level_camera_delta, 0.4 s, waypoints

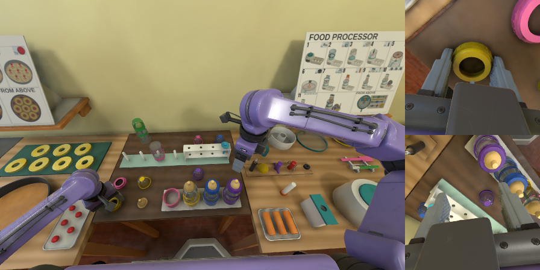R 131 388 247, 0 100 0, -53 0 -85, 70. L -382 626 176, -1 100 0, 67 0 74, 54. Base. Camera 640, 0 74 68, 100 0 0

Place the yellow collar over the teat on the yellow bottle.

R500500500 L533462509500500499496 B500500500
